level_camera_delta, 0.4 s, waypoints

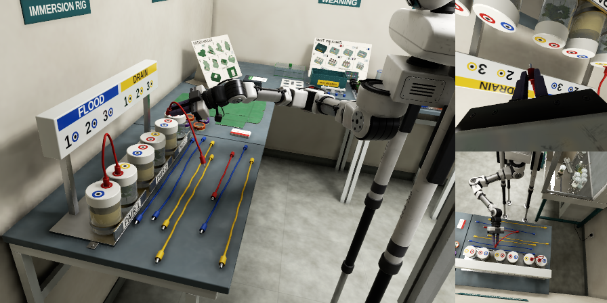R -149 441 1069, -91 41 7, 14 46 -88, 13. Camera 668, 4 48 88, 100 -8 0

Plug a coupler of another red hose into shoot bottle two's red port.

R464525462462501469487
